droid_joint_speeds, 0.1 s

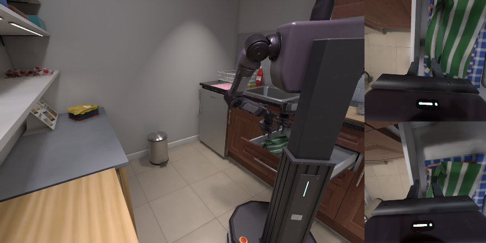R joints 12 -8 -8 60 23 -58 43, 527 -153 729, 21 -6 -98, -81 -57 -14, 32. L joints 22 15 -67 71 -20 -46 30, 436 -24 729, 31 -21 -93, -81 -57 -14, 32. Torso joints 848. Base. Camera -819 448 1356, 91 13 -39, 13 -99 -2

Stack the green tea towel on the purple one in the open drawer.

[-0.06, 0.03, -0.10, 0.28, 0.13, -0.23, -0.07, 0.71, -0.03, 0.09, 0.13, 0.28, -0.19, -0.19, 0.08, 0.71, 0.000, 0.000, 0.000, 0.00]
